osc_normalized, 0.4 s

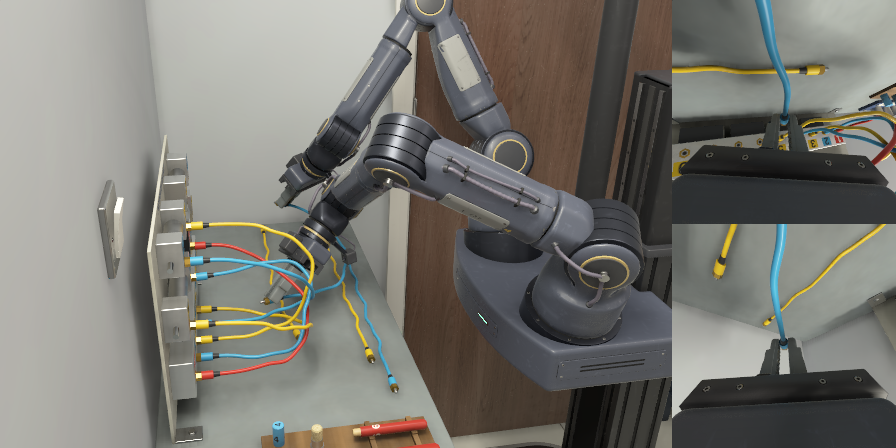R 488 -356 127, 46 -45 -77, 72 70 2, 11. L 542 -50 71, 65 36 -67, -27 93 24, 11. Base. Camera 617 1055 727, -15 -89 -42, -99 17 0

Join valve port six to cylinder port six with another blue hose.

[-0.038, 0.186, 0.014, -0.023, -0.041, 0.272, 0.99, 0.298, -0.079, 0.039, 0.131, 0.051, -0.344, 0.99, 0.000, 0.000, 0.000]
